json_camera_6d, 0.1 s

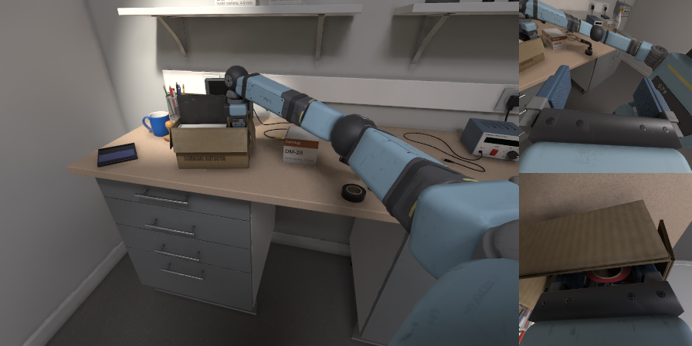R -67 -145 825, 2 85 53, 1 53 -85, 66. L -344 -87 235, 92 -13 37, 39 38 -84, 94. Camera 1410, 0 -85 -53
{"right": {"position": [-0.067, -0.145, 0.825], "rotation": [1.000, -0.020, -0.001, 0.009, 0.532, -0.847], "gripper": 0.066}, "left": {"position": [-0.344, -0.087, 0.235], "rotation": [0.026, -0.917, -0.398, 0.388, 0.376, -0.841], "gripper": 0.094}}

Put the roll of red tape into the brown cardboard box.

{"right": {"position": [-0.067, -0.138, 0.829], "rotation": [1.000, -0.020, -0.001, 0.009, 0.532, -0.847], "gripper": 0.081}, "left": {"position": [-0.344, -0.086, 0.235], "rotation": [0.025, -0.917, -0.398, 0.388, 0.376, -0.841], "gripper": 0.094}}
